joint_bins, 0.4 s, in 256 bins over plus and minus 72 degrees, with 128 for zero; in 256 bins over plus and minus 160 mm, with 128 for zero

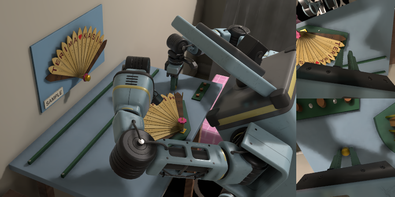R joints 130 57 -88 111 -86 94 -130, 500 -281 816, 0 0 -100, -9 100 0, 26. L joints 148 43 -87 111 112 -100 41, 460 178 944, 0 -1 -100, 50 87 -1, 14. Torso joints 250. Base. Camera 45 1042 1700, 33 -75 -57, -91 -42 3

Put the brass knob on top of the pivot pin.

130 128 130 127 130 131 128 33 128 128 128 128 128 128 128 34 128 128 128 128
